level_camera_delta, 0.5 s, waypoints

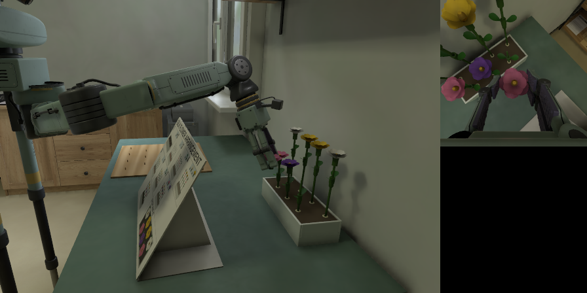R 141 259 708, 42 89 -21, -46 1 -89, 48. Base. Camera 465, 1 31 95, 100 -2 0

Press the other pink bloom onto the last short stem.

R517502496500498500491 B500500500
